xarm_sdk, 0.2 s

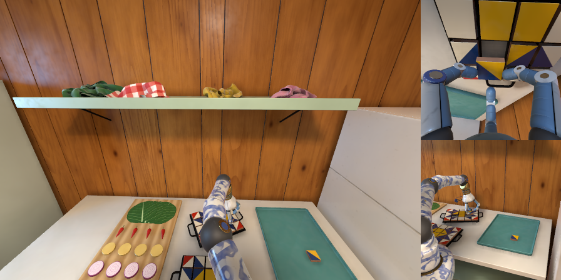R 693 58 58, 7 -21 -98, 99 -7 8, 41, tips 0 -34 134, 25 16 134, -19 11 130. Base. Camera 33 155 769, 94 3 -35, 4 -100 0
arm.set_servo_cartesian([692.5, 58.3, 57.9, 175.0, 11.8, 85.1])
arm.set_gripper_position(243)
arm.move_thumb(0.0, -33.9, 134.3)
arm.move_index(24.9, 16.0, 133.6)
arm.move_middle(-18.5, 10.6, 130.3)
base.move(0.0, 0.0, 0.0)

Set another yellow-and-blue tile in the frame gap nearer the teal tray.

arm.set_servo_cartesian([692.2, 72.5, 53.6, 175.1, 11.3, 86.1])
arm.set_gripper_position(151)
arm.move_thumb(0.0, -28.0, 132.0)
arm.move_index(19.8, 7.2, 129.6)
arm.move_middle(-18.2, 10.5, 129.9)
base.move(0.0, 0.1, 0.0)
